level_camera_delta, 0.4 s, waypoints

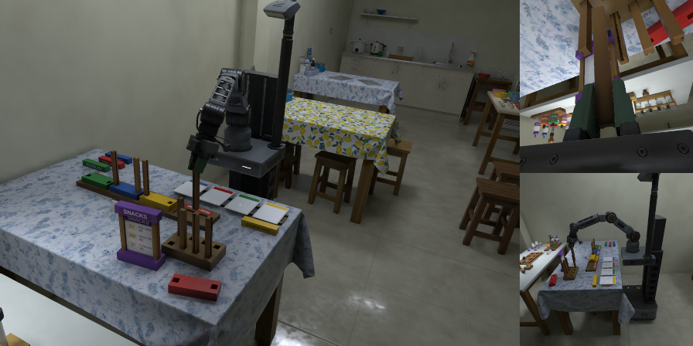R -173 528 1135, -25 93 -29, 75 0 -66, 17. Base. Camera 839, 3 42 91, 100 -8 0

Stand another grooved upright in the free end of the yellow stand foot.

R520490580501537500483 B500500500
